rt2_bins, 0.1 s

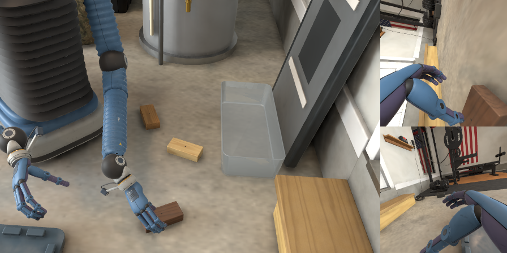R 718 -262 308, 77 39 -50, 55 -80 22, 116, tips 15 -27 139, 23 111 142, 6 111 142, -11 112 137. L 840 15 92, 37 49 -79, -89 44 -15, 92, tips 15 11 142, 23 -95 143, 6 -98 142, -10 -98 137. Camera 1478 -483 1191, -54 54 -64, 67 74 5

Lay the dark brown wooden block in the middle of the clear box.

0 128 128 128 128 128 128 0 128 128 128 128 128 128 128 128 128 128 128 128 120 136 124 128 128 134 61 128 128 128 128 128 128 128 128 128 128 128 128
